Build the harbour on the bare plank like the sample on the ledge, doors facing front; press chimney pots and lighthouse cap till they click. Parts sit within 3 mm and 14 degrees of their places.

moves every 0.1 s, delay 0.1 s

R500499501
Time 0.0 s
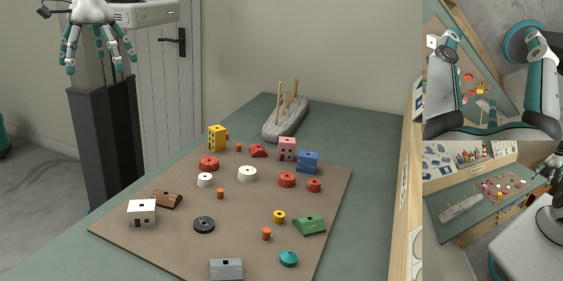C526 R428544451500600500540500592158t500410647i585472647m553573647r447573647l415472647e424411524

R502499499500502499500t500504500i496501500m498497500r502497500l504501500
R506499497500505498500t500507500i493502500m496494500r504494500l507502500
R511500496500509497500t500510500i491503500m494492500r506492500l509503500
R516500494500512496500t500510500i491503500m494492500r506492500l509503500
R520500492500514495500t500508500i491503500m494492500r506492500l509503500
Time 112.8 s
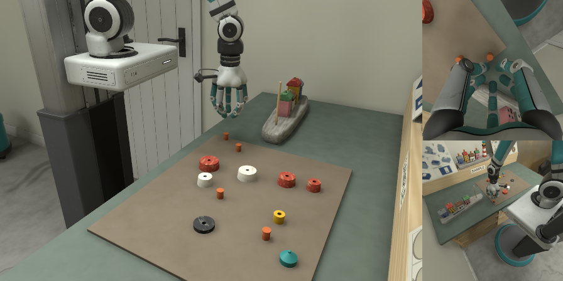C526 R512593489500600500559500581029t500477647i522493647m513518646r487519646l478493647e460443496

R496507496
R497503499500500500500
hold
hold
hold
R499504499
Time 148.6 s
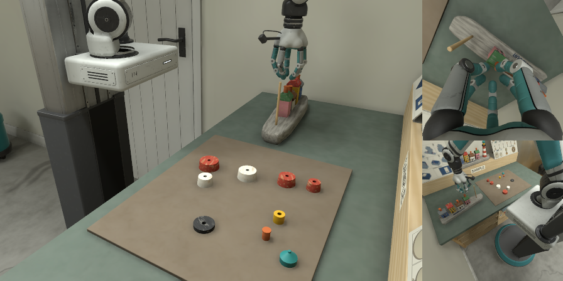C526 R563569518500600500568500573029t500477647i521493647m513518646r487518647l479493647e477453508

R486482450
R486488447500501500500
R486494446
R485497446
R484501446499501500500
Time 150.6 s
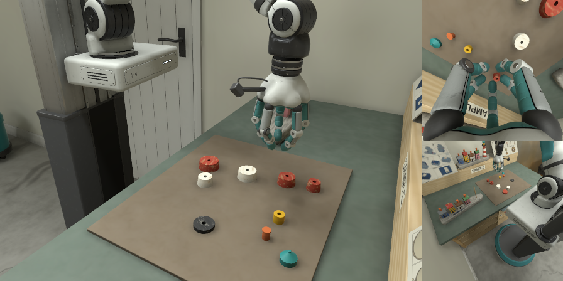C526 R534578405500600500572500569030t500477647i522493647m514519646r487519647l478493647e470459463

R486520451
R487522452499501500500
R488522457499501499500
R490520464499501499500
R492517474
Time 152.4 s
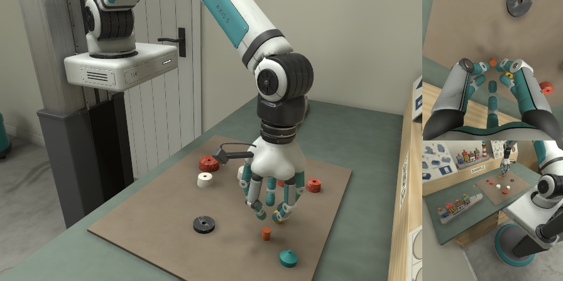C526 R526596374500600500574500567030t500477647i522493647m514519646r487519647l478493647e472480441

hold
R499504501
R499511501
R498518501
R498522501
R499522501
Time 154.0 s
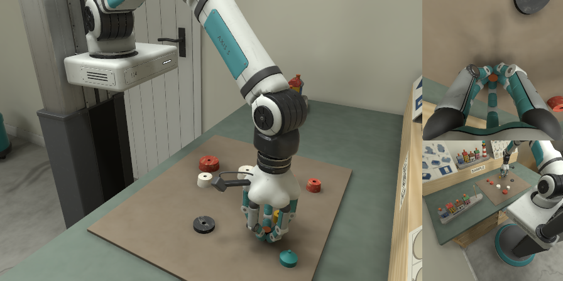C526 R526611374500600500574500567013t500486648i514495648m509512648r491511648l487496648e474488438

R500488501t500528478i463512467m478469467r523469466l537512465
R500477504t500527480m478470469r523470468l536512467
R503467513t500526480m478471469
R506464525i465512469
R510464535501499500500
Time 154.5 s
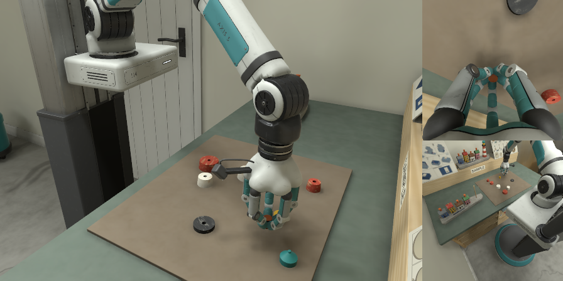C526 R527603376500600500574500567009t500488646i512496646m508511646r492509646l489497646e473482441

R512467543
R513471547
R513475549
R514478550500499500500
R515479551
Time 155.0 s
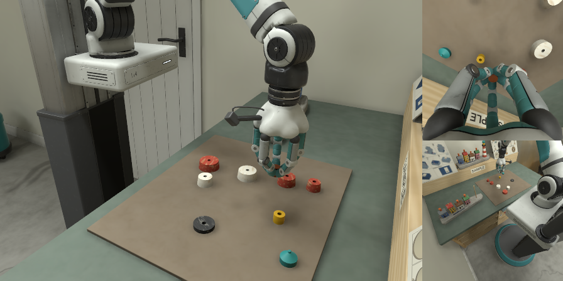C526 R533587398500600500573500568009t500489645i512496646m508511646r492509646l489497646e472466456

R515480551
R514482551
R514483552
R514484552500499500500
R514485552
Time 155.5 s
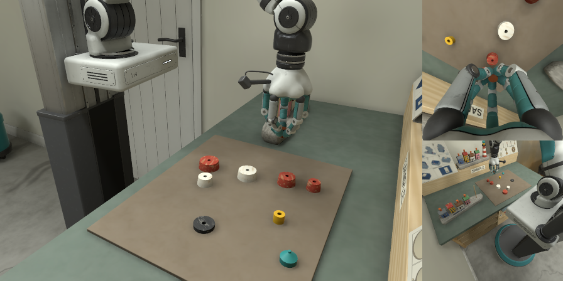C526 R541577426500600500573500569009t500489645i512496646m508511646r492509646l489497646e471455471

R515486552501499500500
R515487552t500525481i465511469r524471468
R515488552501499500500
R514489552
R514489552500499500500
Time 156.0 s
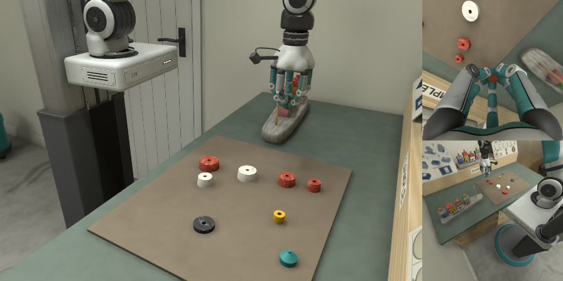C526 R550570454500600500571500570009t500489645i512496646m508511646r492510646l489497646e470451484

R514490553
R514491553
R514492552501499500500
R515492552
R515493553
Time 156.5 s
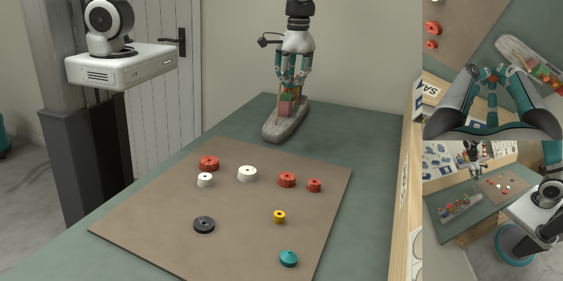C526 R558566482500600499571501571009t500489645i512496646m508511646r492510646l489497646e472450495

R514494553
R515495553500499500500
R515496553
R515498553
R514499553
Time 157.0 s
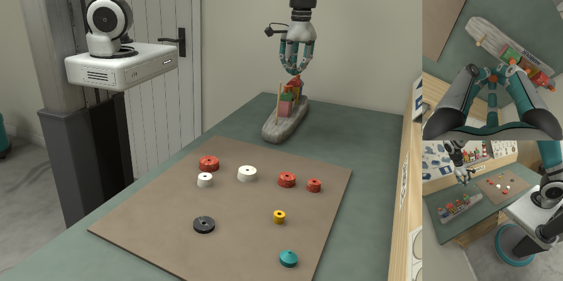C526 R567563511499600499570502572009t500489645i512496646m508511646r492510646l489497646e477453505

R514501553501499500500
R514503552
R514506551500499499500
R513509549500499499500
R511513542
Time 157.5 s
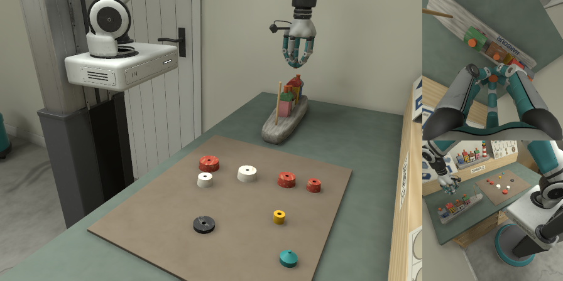C526 R575565539499600499569502572009t500489645i512496646m508511646r492510646l489497646e485461517

R509515532
R505514520
R502511511m478470468r525472468
R500507505
R499504502
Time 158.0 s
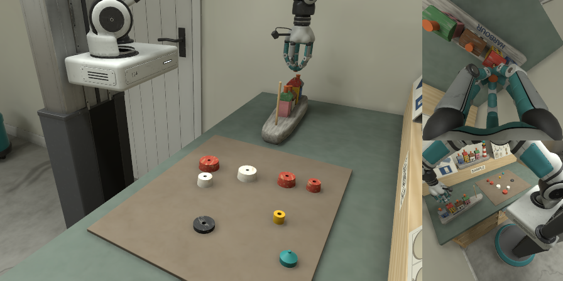C526 R580572555499600499568502573009t500489645i512496646m508511646r492510646l489497646e491470525

hold
hold
hold
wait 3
R498498498
Rr524471468l535510469
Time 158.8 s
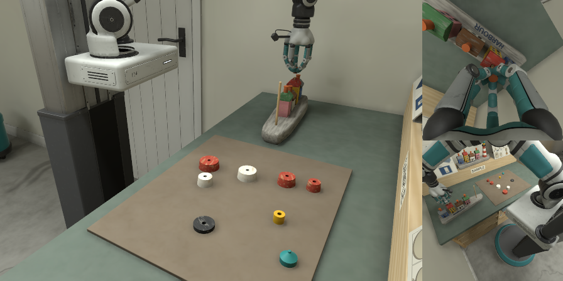C526 R580574555500600499568501573009t500489645i512496646m508511646r493510646l489497646e491471525

hold
hold
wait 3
R499503499
R499506499501499500500
R499509499
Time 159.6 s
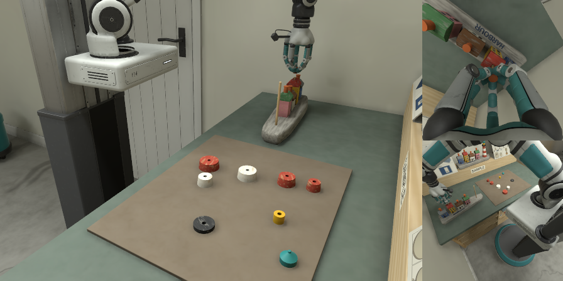C526 R580574555500600499568501573009t500489645i512496646m508511646r493510646l489497646e491471525

R499510499
R498509499m477471467
R498506499
R499505499
R499505500
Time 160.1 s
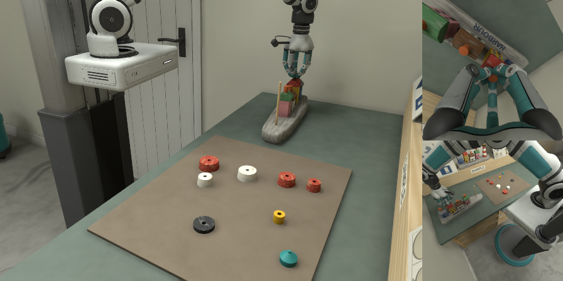C526 R580579555499600500568501573009t500489645i512496646m508511646r493510646l489497646e492473525

R499508500
R499512500
R498514500m478471469r522470467l536511467
R498515499
R499516499
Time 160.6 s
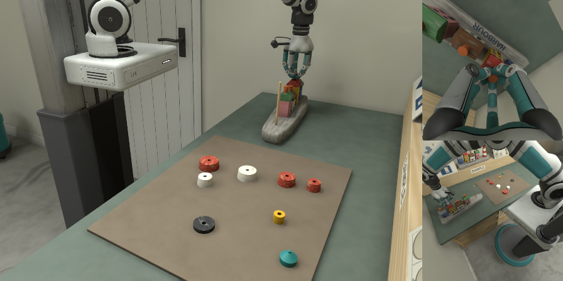C526 R580580555500600500568500573009t500488645i512496646m508511645r492509646l489497646e493473525

hold
hold
R498510499
R498505499
R498500499
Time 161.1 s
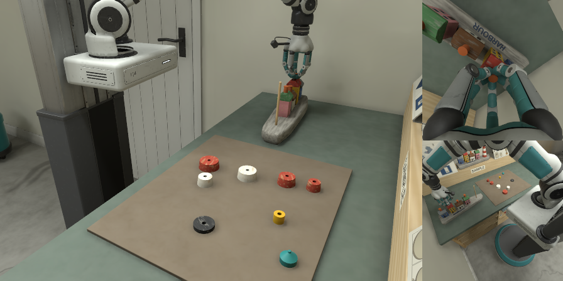C526 R580579555500600500568500574009t500488645i512496646m508510645r492509645l489496646e493474525

R498496499
hold
R498496499
hold
hold
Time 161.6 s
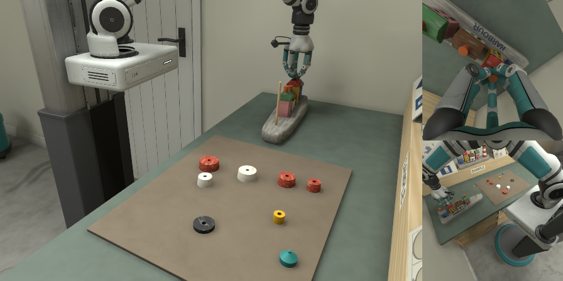C526 R580579555499600500568501574009t500488645i512496646m508511645r492509645l489497646e492473525

Rt500514492i480507487m488483487r513483487l520507486
R499497500t500499500i499500500m500499500r500499500l501500500
Ri500499500m500500499r500500499l499500500
Rt500500499i500500499m500500499r500500499
Rt500500499i500500499m500500499r500500499l500500499
Ri500500499m500500499r500500499l500500499
Rt500496499i504499499m502503499r498504499l496499499
Rt500494500i505499499m503505500r497506500l493497499
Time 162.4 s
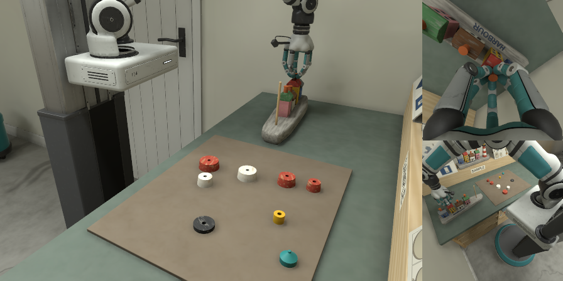C526 R580579555499600500568501573015t500485646i515495646m510513646r491511646l487496647e492473525

R498499499t500494501i505499500m503505501l494498500
Rt500497501i503499501m501502501
hold
hold
R498488499
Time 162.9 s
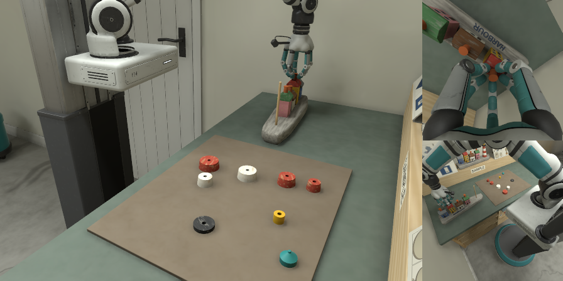C526 R580579555499600500568501574026t500479646i520493646m512517646r488517646l480494646e492473525

R497477497t500498500i502499500m501502500r499502500l497499500
R491470490t500494500i505498500m504505500r497505500l494498500
R482471481500501501500t500491500i508497500m505508500r495507500l491497500
R474475471500503500500t500490500i510497500m507509500r493509500l490497500
R468482463500505500500t500489500i511497500m507509500r493509500l489496500
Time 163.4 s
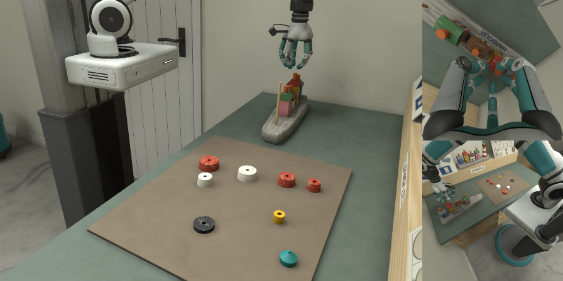C526 R575567549499600500569501573040t500472646i526491646m516522646r484522646l474491646e487465522

R464489459500507500500t500489500i511497500m507509500r493510500l489496500
R463494458500510500500t500489500i512496500m507510500r493510500l489496500
R463499458499511500500t500489500i512496500m507510500r493510500l489497500
R463501458499512499500t500489500i511496500m507510500r493509500l489497500
R463503458500512499500t500489500i511496500m507509500r493509500l489497500
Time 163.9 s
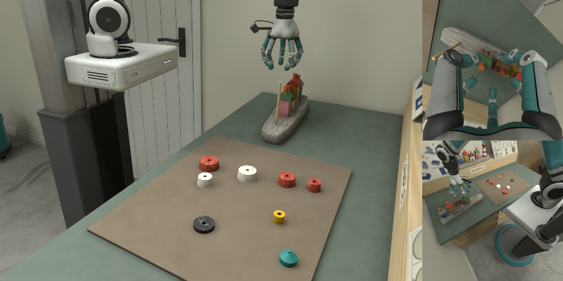C526 R557564528500600500579500561075t500454646i543486646m527537646r473537646l457486646e472450512

R463504458500512500500t500489500i511497500m507509500r493509500l489496500
R463507458499512500500t500489500i511497500m507509500r493510500l488496500
R463508459499513499500t500491500i510497500m506509500r494508500l490497500
R463509459500513499500m504506500
R464509459500512500500
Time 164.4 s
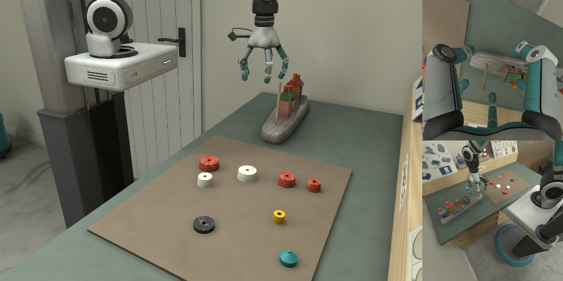C526 R538567506502600500591498541108t500438646i559481647m537550646r464550646l441481646e457442503

R464510459500512500500
R464511459500512500500
R463512459499512499500
R464513459499512499500
R464514459500512499500
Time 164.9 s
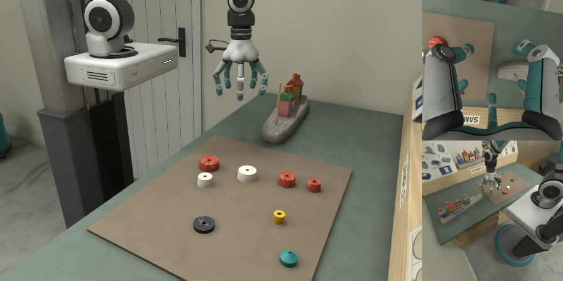C526 R519574484503600499598497520112t500436646i561480647m538552646r463551646l440481646e447438498

R465515459500512500500
R465517460500513500500
R465518460499513499500
R465519461499512499500
R467520462500511499500
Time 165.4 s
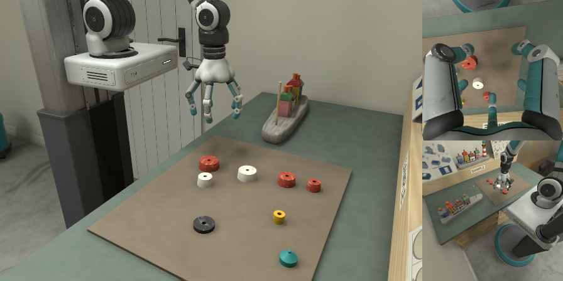C526 R500583463505600499600495497112t500436646i561480647m538552646r463551646l440481646e444438492

R470521466500511500500
R475520470500510500500
R481518478499508500500
R487515485499505500500
R492511492500503500500
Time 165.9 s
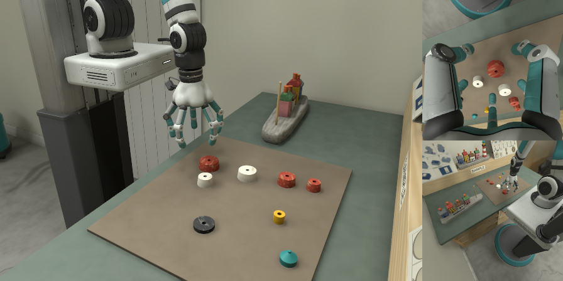C526 R488592448506600499598494480112t500436646i561480647m538552646r463551646l440481646e447441481

R496506496500502500500
R498502498
hold
hold
hold
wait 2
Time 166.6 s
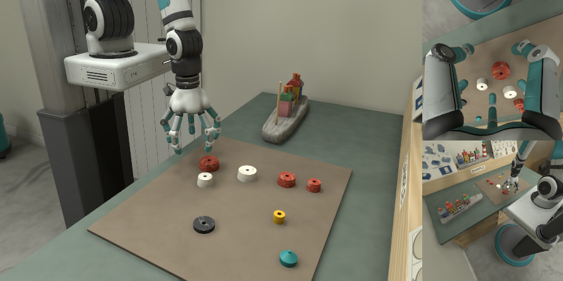C526 R486596446506600499597494477112t500436646i561480647m538552646r463551646l440481646e449442478

R500500501
hold
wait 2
R499505500
R499512500
R499518500
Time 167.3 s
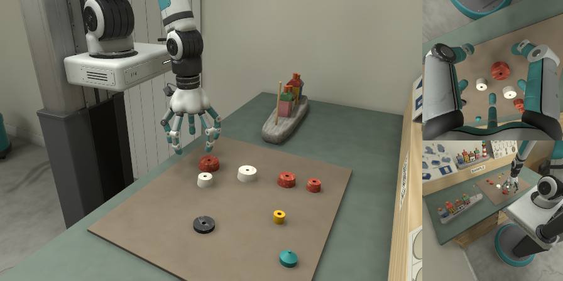C526 R486597446506600499597494477112t500436646i561480647m538552646r463551646l440481646e450443477

R500522500
R500523500
R499521500t500503500i498500500m499498500r502498500l503501500
R499515500t500506500i495501500m497495500r504495500l506502500
R499510500t500509500i492503500m495493500r506493500l509503500
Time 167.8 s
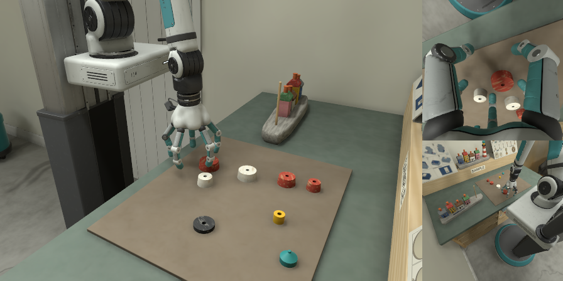C526 R486608446505600499597494477111t500437646i561480646m538552646r463551646l440481646e459449469

R499505500t500510500i490503500m493492500r506491500l510503500
Rt500506500i489504500m493491500r503496500l505501500
Rt500504500i495502500m500501500r500501500l505501500
Rt500504500i496501500l504501500
Rt500503500i497501500m496497500r505496500l504502500
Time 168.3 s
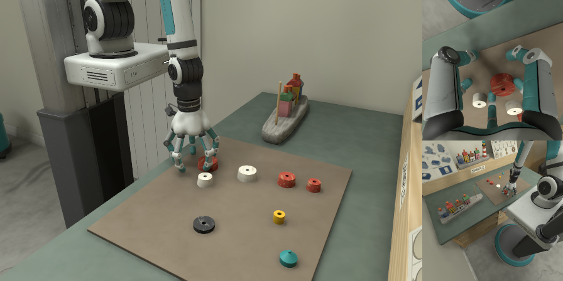C526 R486611446506600499597494477091t500448647i549484647m533543647r467543646l450484646e461451467

Rt500504499i494502499m493492499r507492499l506502499
hold
Ri496501499
Rt500499501i503499501m496499501r504500501l498499502
Rm495500501r505500501l497499502
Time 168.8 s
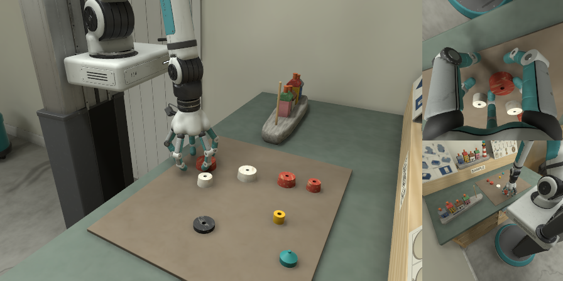C526 R486611446506600499597494477083t500453646i543486646m532539646r468539646l457486645e461451467

Rl497499501
Rm493499500r506500500l499500500
R499498500m493499499r507499500
R500490501m492499499r508499500
R502480503m492499499r508499499
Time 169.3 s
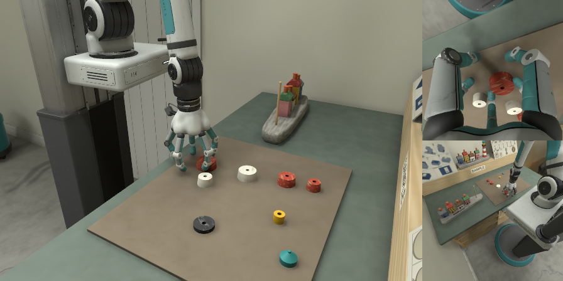C526 R486611446506600499597494477085t500452647i546485647m532540647r468540647l454485647e461451467

R508471509500501499500m491499499r509499499
R515467516r510499499
R523465523500502500500m490498499
R528464527500503500500m489498498r511498498
R531465530500503500500
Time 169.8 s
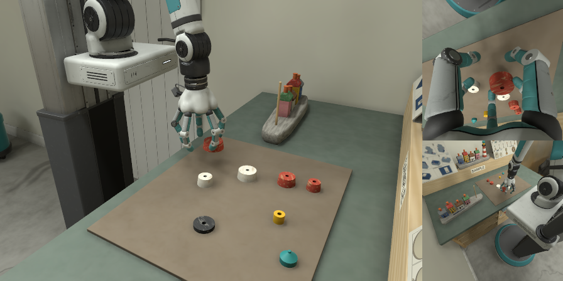C526 R493596452506600498597494475084t500452647i546485647m532540647r468540647l454485647e452443480

R531466531500503499500m488498498r512498498
R532468532501504499500
R533469532501504499500m487498498r513498498
R534470532501503500500
R534471533501503499500m486498498r514498498
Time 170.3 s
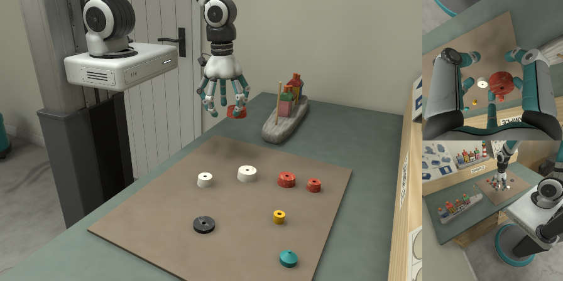C526 R510579469506600497595493469084t500452647i546485647m531540647r469540647l454485647e445438494

R534473533501504499500
R535474534501504499500m485498498r515498498
R536476534500503499500m484498498
R536479535500503499500r516498497
R534485533501503500500m484498497
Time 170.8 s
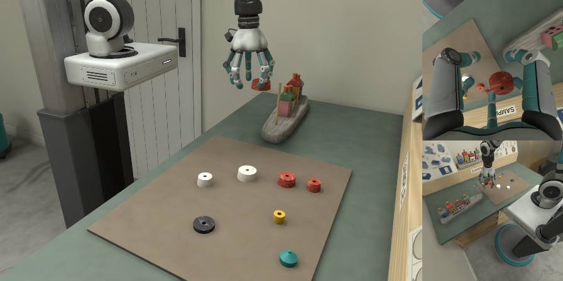C526 R529564487507600497593492463084t500452647i546485647m531540647r469540647l454485647e446438499

R531490530501503500500m483497497r517498497
R524498523501502499500
R516505516500502499500m482497497r518498497
R508507509m482497497
R503505504m504500501r496499501
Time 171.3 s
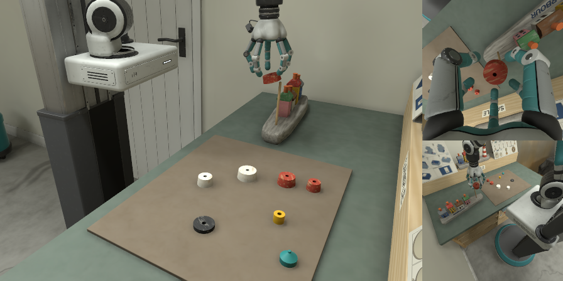C526 R544561501507600496591492458074t500452647i546485647m519539645r482539645l454485647e456441502

R500502500501500499500m511502502r489501502
R499500499m512502502r488501502
Rm508501501
Rr496501501
hold
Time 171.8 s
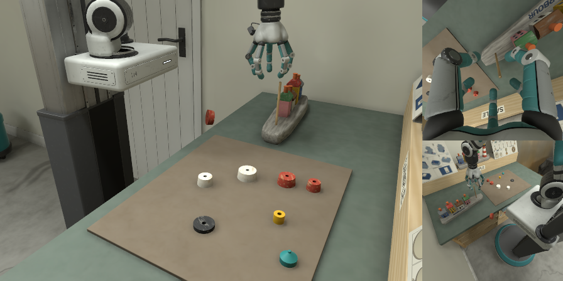C526 R545563503507600497590492458079t500452647i546485647m527539646r473538646l454485647e457442502

hold
R498499499
hold
hold
hold
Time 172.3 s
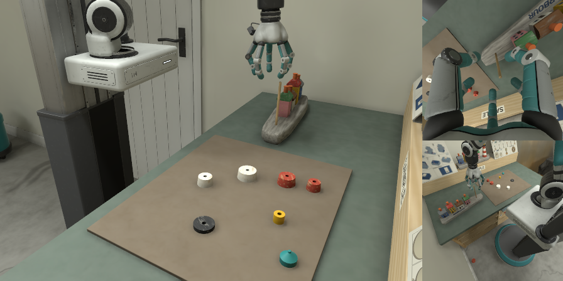C526 R545563503507600497590492458081t500452647i546485647m528539646r472539647l454485647e457442502

hold
hold
hold
hold
hold
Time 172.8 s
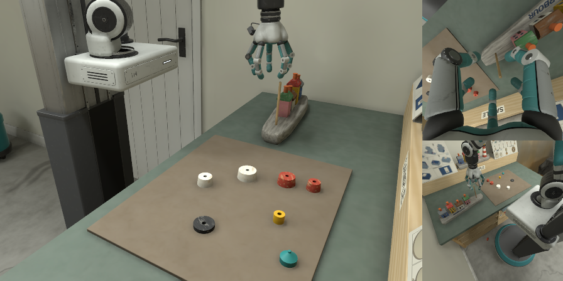C526 R545563503507600497590492458081t500452647i546485647m528539646r472539647l454485647e457442502

hold
hold
hold
hold
hold
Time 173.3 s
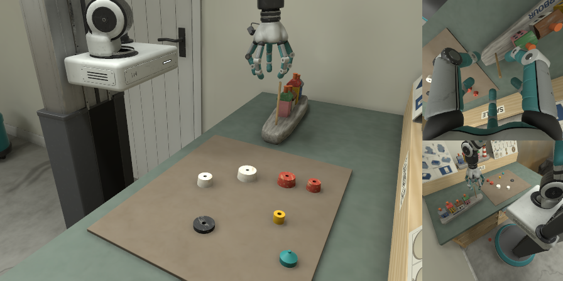C526 R545563503507600497590492458081t500452647i546485647m528539646r472539647l454485647e457442502

hold
hold
hold
hold
R498489500t500497500i502499500m501502500r498502500l498499500
